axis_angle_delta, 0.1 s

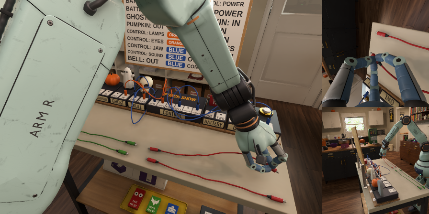R 372 -383 74, 3 -57 -82, 36 77 -53, 1, tips 0 -6 141, 10 2 143, -10 2 143. Base. Camera -41 -224 491, 77 30 -56, 36 -93 0

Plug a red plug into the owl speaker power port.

position: 1.0 0.8 2.2; rotation: 0.56 -0.62 -0.55 13.7; gripper: 0.0; thumb: 0.0 0.6 -0.4; index: -1.7 -0.6 -1.1; middle: 1.9 -0.5 -1.1
base: 0.0 0.0 0.0
